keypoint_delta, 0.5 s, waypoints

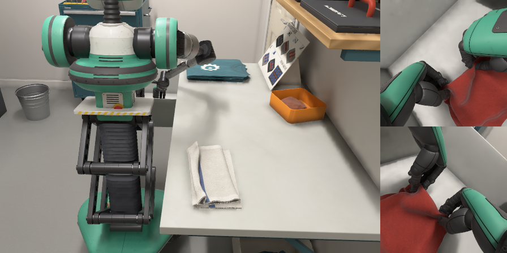R -183 888 1760, -10 99 -4, -24 1 97, 0, tips 15 40 123, 22 54 126, 4 55 125, -13 54 122, -29 55 111. L -276 887 1770, 8 90 -43, -29 -39 -87, 0, tips 16 -42 124, 22 -55 127, 3 -51 125, -13 -52 122, -29 -55 110. Base. Camera 1520, 1 51 86, 100 -2 0

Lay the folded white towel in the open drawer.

R500502502510501465490498546t500478501i499521499m500520500r500521499l502521499 L501500503488487468511517541t499523500i498479498m501475500r500478499l502479499 B500500500
